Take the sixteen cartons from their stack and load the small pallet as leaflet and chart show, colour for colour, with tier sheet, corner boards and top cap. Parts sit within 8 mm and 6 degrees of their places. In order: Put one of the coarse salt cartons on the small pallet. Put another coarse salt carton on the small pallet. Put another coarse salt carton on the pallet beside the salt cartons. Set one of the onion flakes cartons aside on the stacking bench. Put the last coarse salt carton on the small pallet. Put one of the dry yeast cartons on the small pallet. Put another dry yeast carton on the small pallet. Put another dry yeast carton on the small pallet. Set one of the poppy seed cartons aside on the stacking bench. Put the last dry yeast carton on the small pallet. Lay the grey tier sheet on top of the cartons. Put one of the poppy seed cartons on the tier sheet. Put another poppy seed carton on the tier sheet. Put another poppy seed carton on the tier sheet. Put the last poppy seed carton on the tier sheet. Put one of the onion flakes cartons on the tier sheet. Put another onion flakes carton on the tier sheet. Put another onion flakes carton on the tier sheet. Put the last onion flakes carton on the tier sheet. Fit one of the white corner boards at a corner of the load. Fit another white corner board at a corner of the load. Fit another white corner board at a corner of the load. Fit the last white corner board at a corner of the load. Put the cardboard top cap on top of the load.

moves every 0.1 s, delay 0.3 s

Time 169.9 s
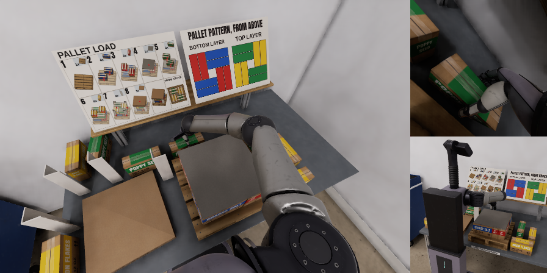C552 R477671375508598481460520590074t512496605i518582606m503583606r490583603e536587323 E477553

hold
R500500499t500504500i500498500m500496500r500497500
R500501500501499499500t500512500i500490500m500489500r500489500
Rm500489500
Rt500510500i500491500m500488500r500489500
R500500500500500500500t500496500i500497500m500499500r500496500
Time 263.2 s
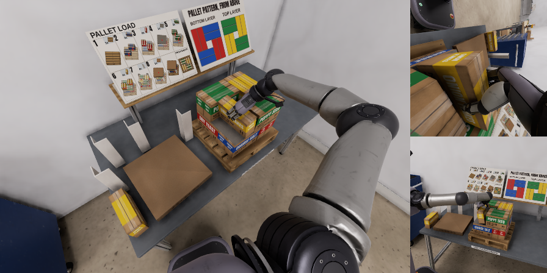C552 R535625380483586549424520439051t512506604i518570605m504570605r489570602e580562308 E477553

Rt502541488
Rt502539490i500478496m500487497
R499500500t501533493i500482497m500489498r500496500
Rt500515498i500492499m500495499r500498500
R499500501t500499500i499500500m500501500r500501500
R498500501t500499500i499502500m500502500r500502500
R498498501t500498500i500503500m500503500r500503500
R497491500t499498500i500504500m500504500r500504500
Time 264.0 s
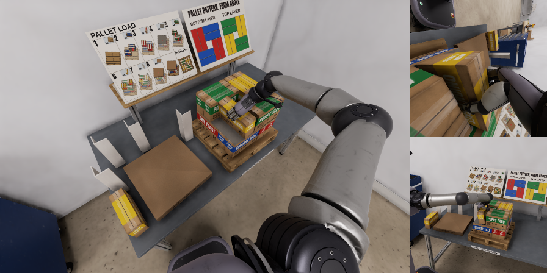C552 R535626381483586549424520439052t513505604i518570605m504570605r489570602e579562309 E477553

R496481498t499492499i500509500m500509500r500509500
R493472495t499489499i500510500m500510500r500510500
R489467491
R481473484498500499500
R472484478497500499500t500501501
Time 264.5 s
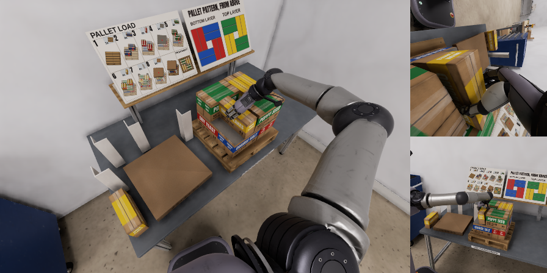C552 R534622381483585549424520439071t512496604i517580605m504579605r489579602e579561308 E477553

R458497468494500498500t501503501
R445505459493500498500t501504501
R435510451491500497500
R430512446491500497500
R428513444490500497500
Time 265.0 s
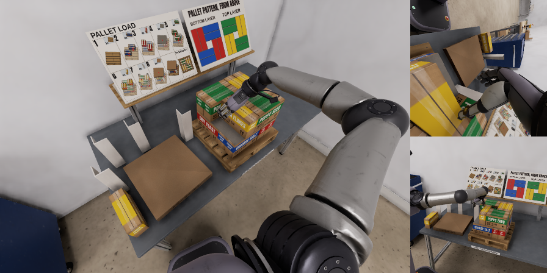C552 R522616372485588545424518438075t513494604i518583605m504583605r489583602e580557307 E477553

R427513443490500497500e468486517
R427513443490500497500
R427514443490500497500
R426514443490500497500
R426514443490500497500
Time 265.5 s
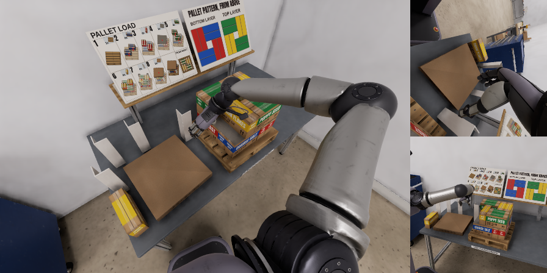C552 R494622350489594533424514436074t513496605i518583605m504583605r489583602e569550312 E477553

R426514443490500497500
R426514443490500498500
R426514443490500498500
R425514443490500498500
R425515443490500498500
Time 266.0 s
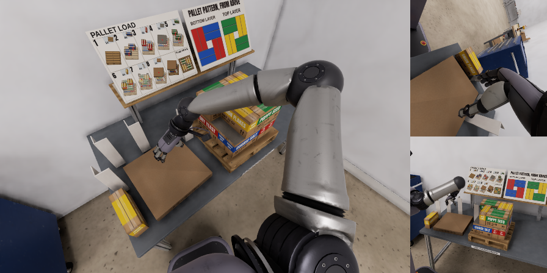C552 R465627328494598520425509435074t513496605i518583605m504583605r489583602e545545319 E477553

R426518444491500497500
R431527448491500498500
R437539452492500498500
R450553462493500499500
R463563472
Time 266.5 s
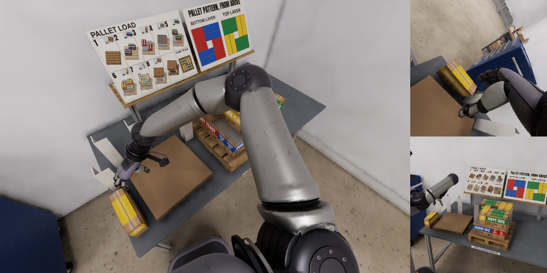C552 R436635306499600507425504434074t513496605i518583605m504583605r489583602e515550319 E477553

R478562483
R489553491499500501500
R495536496
R499520498
hold
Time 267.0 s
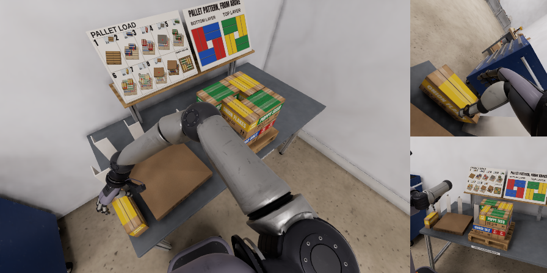C552 R422657294501600500425501434074t513496605i518583605m504583605r489583602e498570314 E477553

hold
hold
hold
hold
hold
R500500501
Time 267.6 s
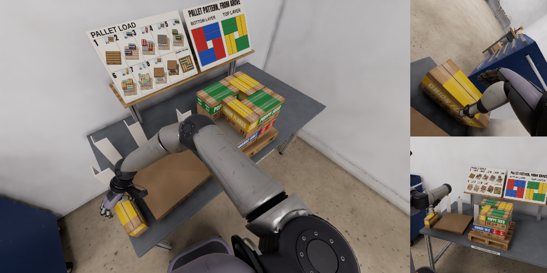C552 R422662294500600500425500434074t513496605i518583605m504583605r489583602e497574314 E477553

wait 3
R500509499500501500500
R500518497
R500525497
R500525498
R500517499
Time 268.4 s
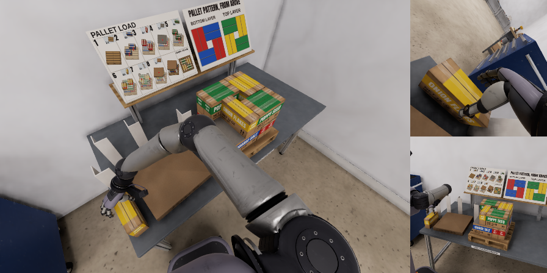C552 R422664294500600500425500434074t513496605i518583605m504583605r489583602e497576313 E477553

R500509499
hold
hold
hold
R500501500t500504500i500496500m500495500r500495500
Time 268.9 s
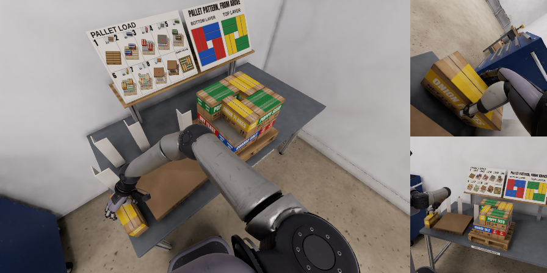C552 R422671294500600500425500434074t513496605i518583605m504583605r489583602e496582312 E477553

R500502501t500512500i500488500m500487500r500488500
Ri500488500r500488500
Rt500511500i500489500m500489500r500493500
Rt500499500i500501500m499500500r501500500
Rt500514499i500494500m500497500r500498500
Rt501530495i500485499m500493499r500496500
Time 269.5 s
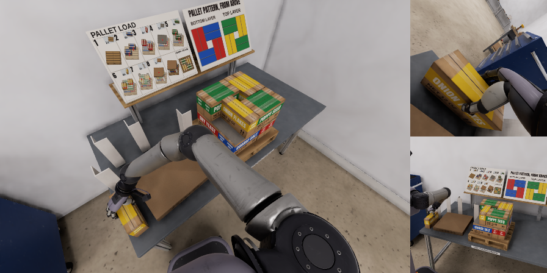C552 R422672294500600500425500434054t513505605i518572606m503571605r489572602e496582312 E477553

R501498499t503541490i500478497m501488498r500494500
R500487499t503539490r501493500
R501472499t503540488i499476495m500485497
R504454502
R510443504500501499500t502539488m500486497
R522442509501501499500t501536490i500478496m501487497r500494499
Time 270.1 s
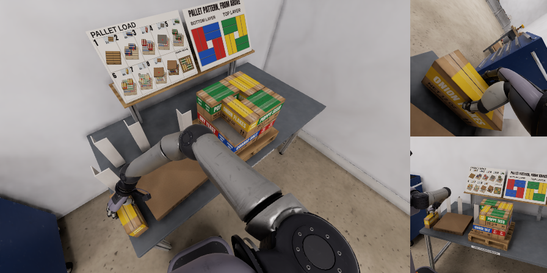C552 R422669294500600500425500434050t514509605i518571606m504571605r490571602e497580313 E477553

R535447514501501498500t500530493i500482497m501489498r500495499
R549454521501501498500t499525495i500485498m501491498r500496499
R559458527501501497500t499522497i500487499m500492499
R566460531502501497500t499520497i500489499m500494499r500497500
R568460534502501497500t499519497i500490499e570469508
